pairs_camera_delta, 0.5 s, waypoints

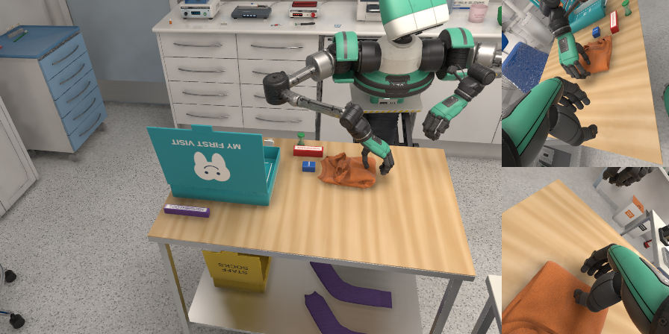R 422 -2 1425, 0 78 62, 98 12 -16, 34, tips 16 25 123, 21 72 125, 4 75 125, -13 75 122, -28 77 109. L 619 -119 1394, 6 78 62, 95 -24 21, 37, tips 14 -21 124, 21 -73 125, 4 -73 125, -13 -74 122, -28 -76 109. Base. Camera 1739, -6 -79 -62

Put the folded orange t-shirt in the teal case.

R: position x=+1 y=+16 z=+12 grip=+6 thumb thumb_x=+0 thumb_y=-5 thumb_z=+1 index index_x=+0 index_y=+2 index_z=+0 middle middle_x=+0 middle_y=+0 middle_z=+1 ring ring_x=+0 ring_y=+0 ring_z=+0 little little_x=+0 little_y=+0 little_z=+0 | L: position x=+0 y=+0 z=+0 rotation rx=-0.1 ry=+0.1 rz=+0.1 grip=-1 thumb thumb_x=+0 thumb_y=+0 thumb_z=+0 little little_x=+0 little_y=+0 little_z=+0 | base forward=+0 left=+0 turn_left=+0.0
